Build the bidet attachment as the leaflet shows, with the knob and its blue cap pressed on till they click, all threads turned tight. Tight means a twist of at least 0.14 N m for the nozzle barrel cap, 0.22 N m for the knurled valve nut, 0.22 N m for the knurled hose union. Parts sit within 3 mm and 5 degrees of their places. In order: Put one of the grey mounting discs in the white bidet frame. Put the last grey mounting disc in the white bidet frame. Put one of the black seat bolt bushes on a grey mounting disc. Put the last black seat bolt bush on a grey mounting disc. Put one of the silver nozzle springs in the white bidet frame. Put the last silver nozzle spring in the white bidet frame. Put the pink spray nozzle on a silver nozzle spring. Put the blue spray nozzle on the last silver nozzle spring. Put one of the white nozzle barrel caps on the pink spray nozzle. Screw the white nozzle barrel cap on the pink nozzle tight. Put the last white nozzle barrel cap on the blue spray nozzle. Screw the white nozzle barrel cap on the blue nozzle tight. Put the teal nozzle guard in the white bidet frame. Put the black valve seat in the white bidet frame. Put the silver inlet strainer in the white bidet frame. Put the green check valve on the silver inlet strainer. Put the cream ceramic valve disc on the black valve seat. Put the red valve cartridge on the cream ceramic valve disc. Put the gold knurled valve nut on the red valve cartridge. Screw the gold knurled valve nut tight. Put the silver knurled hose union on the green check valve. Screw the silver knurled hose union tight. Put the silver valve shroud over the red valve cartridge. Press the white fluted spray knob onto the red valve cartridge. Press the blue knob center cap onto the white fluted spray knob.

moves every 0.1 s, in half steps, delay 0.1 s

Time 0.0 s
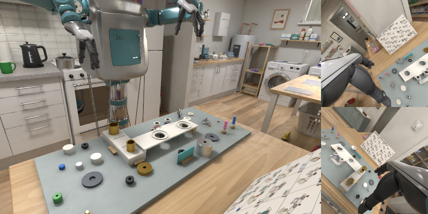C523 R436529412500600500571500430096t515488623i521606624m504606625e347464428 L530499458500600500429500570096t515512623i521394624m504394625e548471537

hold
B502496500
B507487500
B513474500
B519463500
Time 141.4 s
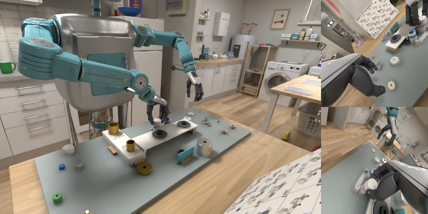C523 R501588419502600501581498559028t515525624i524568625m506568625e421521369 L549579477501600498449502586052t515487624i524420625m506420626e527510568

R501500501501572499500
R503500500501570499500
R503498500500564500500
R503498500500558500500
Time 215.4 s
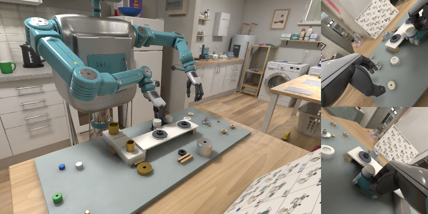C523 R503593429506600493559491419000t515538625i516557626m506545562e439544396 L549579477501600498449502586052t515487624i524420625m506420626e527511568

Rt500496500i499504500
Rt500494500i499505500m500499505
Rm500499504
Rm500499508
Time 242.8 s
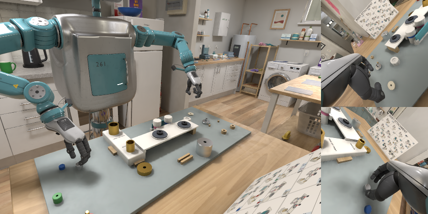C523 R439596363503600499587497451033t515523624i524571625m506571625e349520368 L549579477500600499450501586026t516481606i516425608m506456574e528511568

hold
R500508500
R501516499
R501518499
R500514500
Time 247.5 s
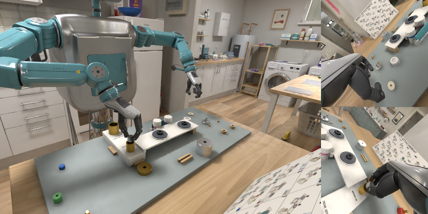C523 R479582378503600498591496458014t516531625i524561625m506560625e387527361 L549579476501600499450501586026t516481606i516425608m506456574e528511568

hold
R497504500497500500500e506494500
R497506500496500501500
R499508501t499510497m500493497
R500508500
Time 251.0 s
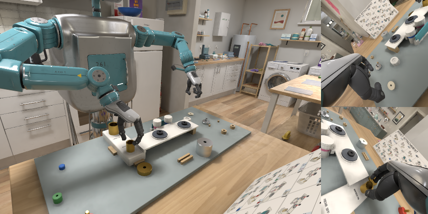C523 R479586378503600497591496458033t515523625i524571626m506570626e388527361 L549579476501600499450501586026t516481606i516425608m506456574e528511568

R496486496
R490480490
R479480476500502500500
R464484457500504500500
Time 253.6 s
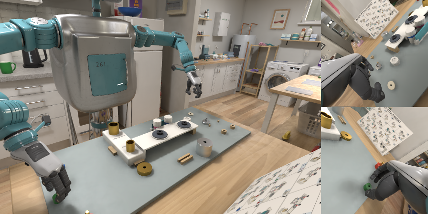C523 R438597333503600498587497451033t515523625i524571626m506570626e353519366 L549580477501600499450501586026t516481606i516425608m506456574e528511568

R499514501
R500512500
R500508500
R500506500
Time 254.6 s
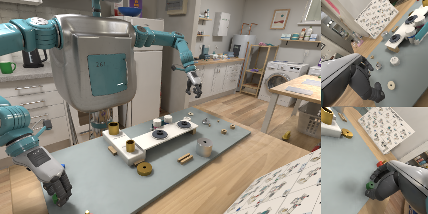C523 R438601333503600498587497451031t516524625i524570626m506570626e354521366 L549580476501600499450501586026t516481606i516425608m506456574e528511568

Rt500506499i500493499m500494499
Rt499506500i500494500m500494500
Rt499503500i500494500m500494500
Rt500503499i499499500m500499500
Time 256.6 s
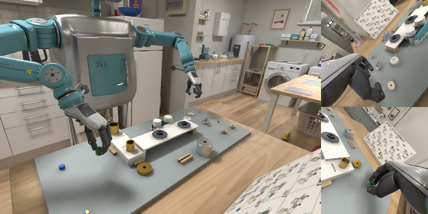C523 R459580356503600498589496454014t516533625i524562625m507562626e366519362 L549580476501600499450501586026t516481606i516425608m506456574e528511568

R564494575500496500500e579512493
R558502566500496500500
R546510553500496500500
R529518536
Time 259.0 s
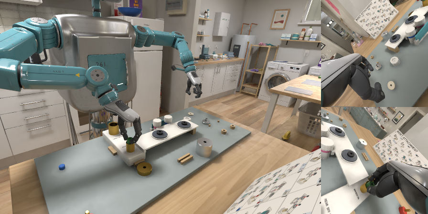C523 R478585378503600499591496458014t516533625i524562625m507562626e387527361 L549580476501600499450501586026t516481606i516425608m506456574e528511568

hold
hold
Rt501506499i499497500m500497499 L500520500
Rt501500500i500499500m500499500 L501542501
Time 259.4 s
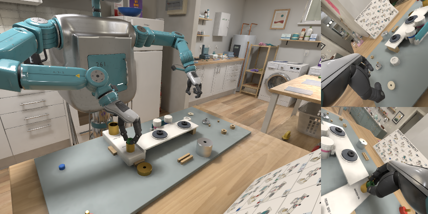C523 R478586378503600499591496458014t516533625i524562625m507562626e387528361 L549580476501600499450501586026t516481606i516425608m506456574e528511568

Rt500499500i500501500m500501500 L501564501
Rt500499500i500502500m500502500 L501576501
Rt500498500i500503500m500503500 L500574500501498501500
Rt500498500i500503500m500503500 L500562500
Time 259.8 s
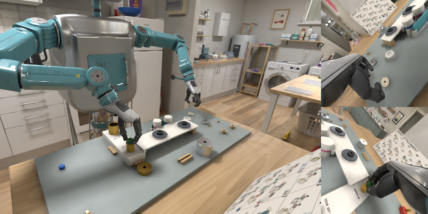C523 R478586378503600499591496458017t516531625i525563626m507563626e387528361 L549592477500600499450501586026t516481606i516425608m506456574e529515565

R500496500t499492499i500508499m500508499 L501542499501500499500
R500492500t499488499i500511499m500511499 L500526500
R499482493i499509500
R496476482
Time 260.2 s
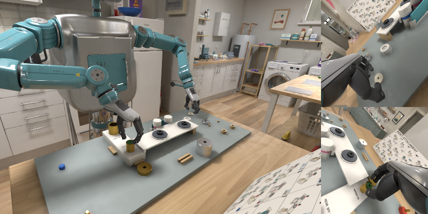C523 R478584378503600499591496458035t515522624i525573625m507572625e387527361 L549603477500600500449500586026t516481606i516425608m506456574e531520562

R492474460500502500500
R487476438500504500500
R483478419501504501500e466470494
R480480408e469472497
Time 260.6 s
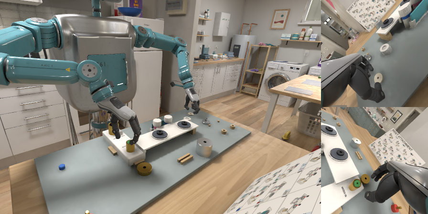C523 R476579368503600499590497457042t515518624i524576626m507576625e383523360 L549603477500600500449500586026t516481606i516425608m506456574e531520562

R479484403500504500500e470476498
R480488402500504500500
R479492401499504501500
R479494401499504501500
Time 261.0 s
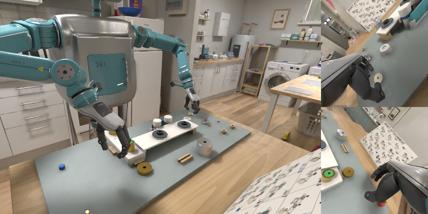C523 R471576347503600499589497454043t515518624i524576626m507576625e376518360 L549603477500600500449500586026t516481606i516425608m506456574e531520562

R479496401500504500500
R480498405500504500500
R484504415500504500500
R487510429
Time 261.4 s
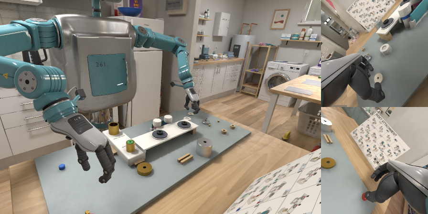C523 R467575326502600499588498452043t515518624i524576626m507576625e376517359 L549602477500600500449500586026t516481606i516425608m506456574e531520562

R489514452499502501500
R492514472
R496510487
hold
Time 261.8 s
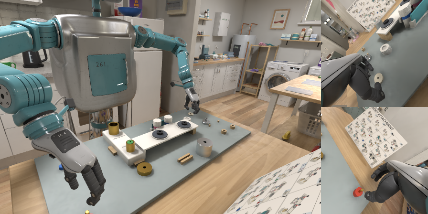C523 R465578317501600499587498451043t515518624i524576626m507576625e378518359 L549602477500600500449500586026t516481606i516425608m506456574e531520562

hold
R500500500
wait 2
L500510500
L500518500
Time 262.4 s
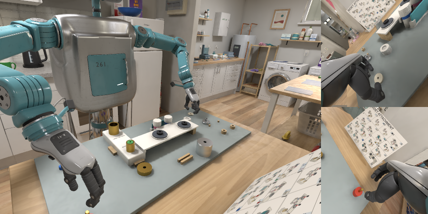C523 R465578316501600499587498451043t515518624i524576626m507576625e379519359 L549603477500600500449500586026t516481606i516425608m506456574e531520562

L500518500e506500492
L500514500e504500493
L501510499
L500510500
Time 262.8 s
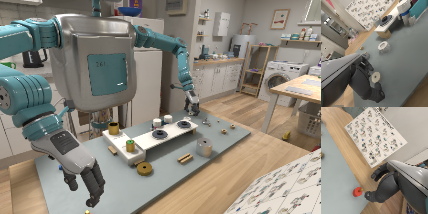C523 R465578316501600499587498451043t515518624i524576626m507576625e379518359 L549606477500600500449500586026t516481606i516425608m506456574e532521560

L500506500
L500504500
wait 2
Lt500497500i500503500
Lt500495500i500505500
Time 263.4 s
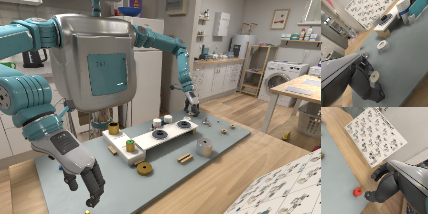C523 R465578316501600499587498451043t515518624i524576626m507576625e379518359 L549607477500600500449500586026t516481606i516425607m506456574e532522560

Lt501495500
Li501505500
L500502500i500505501
hold
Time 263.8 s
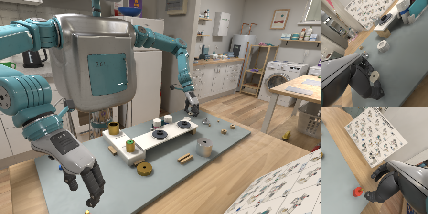C523 R465578316501600499587498451043t515518624i524576626m507576625e379518359 L549607477500600500449500586018t517476606i517430607m506456574e532522560

Lt500498500i500504501
Lt499500499i500501499
Lt500498499i501502499m500500497
hold
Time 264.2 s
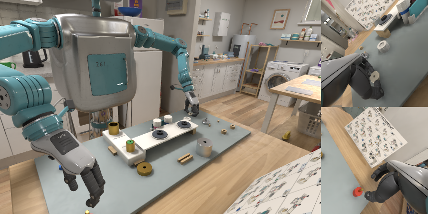C523 R465578316501600499587498451043t515518624i524576626m507576625e379518359 L549607476500600500449500586017t517476607i517433608m506456574e532522560

Lt501496499i501503499m500500497
Li500504499m500500497
Lm500500497
Lm500500497
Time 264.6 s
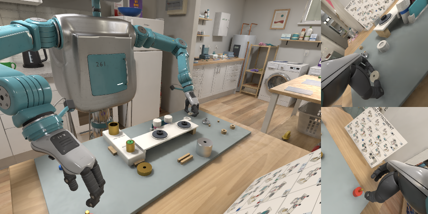C523 R465578316501600499587498451043t515518624i524576626m507576625e379518359 L549608477500600500449500586015t517475606i518433607m506456570e532522560

Lm500500497
L500500500
L500496500m500500497
L500488500
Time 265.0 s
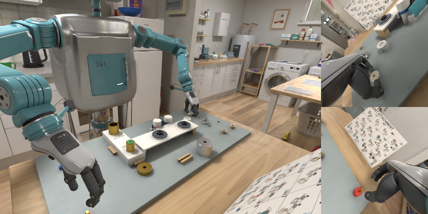C523 R465578316501600499587498451043t515518624i524576626m507576625e379518359 L549607477500600500449500586015t518474606i517433607m506456566e532522560

L497474497
L492464491
L475458480500502500500
L458454468
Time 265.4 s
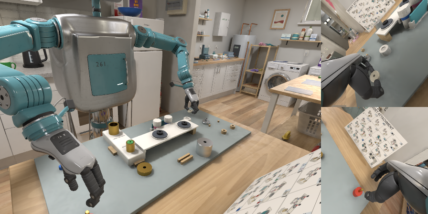C523 R465578316501600499587498451043t515518624i524576626m507576625e379518359 L547601475500600500449500586015t518474606i517433607m506456565e531520561

L441456454
L429460444500502500500
L423468438
L422472437499502501500
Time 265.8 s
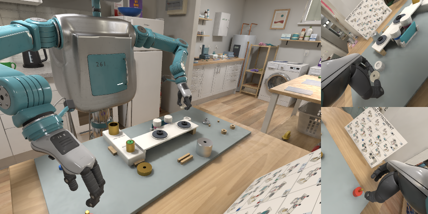C523 R465578316501600499587498451043t515518624i524576626m507576625e379518359 L534592465501600500451500587015t518474606i517433607m506456564e533522557

L420476435e524538424
L419478437501504501500
L419482437
L419484437500502500500
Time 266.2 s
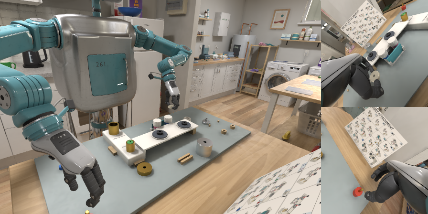C523 R465578316501600499587498451043t515518624i524576626m507576625e379519359 L519588453500600500452500588015t518474606i517433607m506456565e538530541

L419486437500502500500
L420488435500502500500
L420490435500504500500e479532384
L418490435e472526385
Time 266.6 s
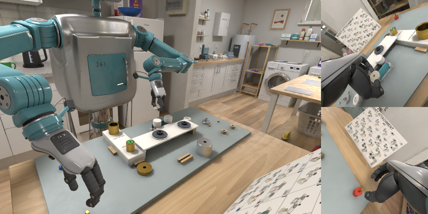C523 R465578316501600499587498451043t515518624i524576626m507576625e379519359 L499584437500600500453500588015t518474606i517433607m506456565e537541518

L418492435e459524389
L419494437499502499500e451520395
L419496437e446516402
L419498437500502500500e439512409
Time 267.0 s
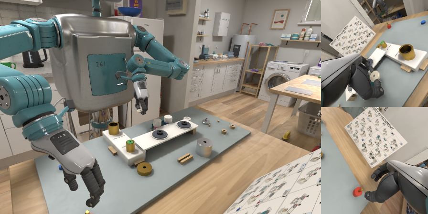C523 R465578316501600499587498451043t515518624i524576626m507576625e379518359 L483583425500600500455500589015t518474606i517433607m506456565e528546493

L418500435500504500500e435508416
L420502438e433506425
L433508448499502501500e441504443
L448512461
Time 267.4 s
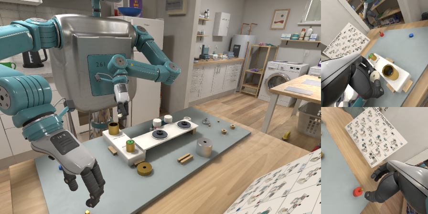C523 R465578316501600499587498451043t515518624i524576626m507576625e379519359 L465583411501600500456500590015t518474606i517433607m506456564e514548474

L472514480
L490514493
L499510499
hold
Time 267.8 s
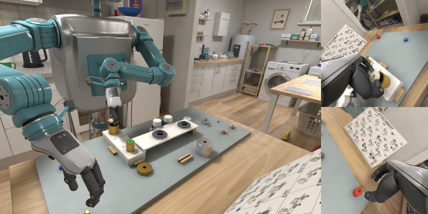C523 R465578316501600499587498451043t515518624i524576626m507576625e379519359 L458586406500600500457500590015t518474606i517433607m506456564e507549469

hold
Lt499498499m500499500
hold
hold
hold
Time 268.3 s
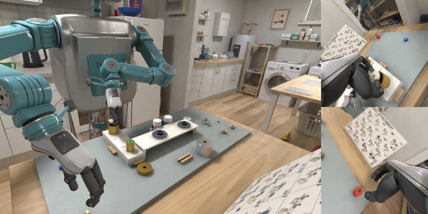C523 R465578316501600499587498451043t515518624i524576626m507576625e379519359 L458586406500600500457500590015t517474606i517433607m506456564e507549470

L500502500
L500504500
L501508501499500501500
L501510501
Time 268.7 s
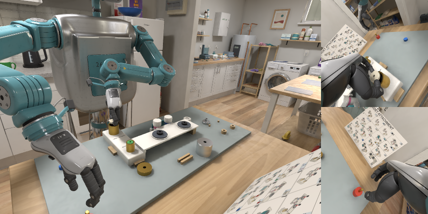C523 R465578316501600499587498451043t515518624i524576626m507576625e379519359 L458587406500600500457500590015t517474606i517433607m506455564e507549470

L500512500
hold
L500504500
L500502500
